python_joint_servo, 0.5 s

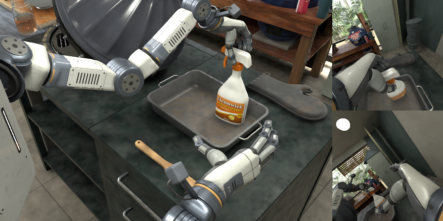R joints 40 25 -51 98 -127 8 -112, 505 99 325, 4 100 -8, 96 -1 28, 96, tips 15 -23 118, 21 117 118, 4 117 119, -13 117 115, -28 114 95. L joints 55 26 24 64 2 -74 19, 593 495 268, 35 -14 -93, -64 -76 -13, 62, tips 15 -8 124, 21 -85 126, 4 -86 125, -13 -85 122, -27 -88 109. Torso joints 690. Camera 383 -371 781, -1 76 -65, 100 1 0
right.servo_j([0.702, 0.443, -0.899, 1.712, -2.221, 0.136, -1.950])
right.gripper.move(0.096)
right.move_thumb(0.015, -0.023, 0.118)
right.move_index(0.021, 0.117, 0.118)
right.move_middle(0.004, 0.117, 0.119)
right.move_ring(-0.013, 0.117, 0.115)
right.move_little(-0.028, 0.114, 0.095)
left.servo_j([0.955, 0.458, 0.419, 1.115, 0.027, -1.300, 0.326])
left.gripper.move(0.062)
left.move_thumb(0.015, -0.008, 0.124)
left.move_index(0.021, -0.085, 0.126)
left.move_middle(0.004, -0.086, 0.125)
left.move_ring(-0.013, -0.085, 0.122)
left.move_little(-0.027, -0.088, 0.109)
torso.move(0.690)

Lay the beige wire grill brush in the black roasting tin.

right.move_thumb(0.014, -0.024, 0.117)
right.move_index(0.021, 0.116, 0.118)
right.move_ring(-0.012, 0.117, 0.116)
right.move_little(-0.028, 0.113, 0.096)
left.servo_j([0.807, 0.378, 0.445, 1.604, 0.034, -1.633, 0.360])
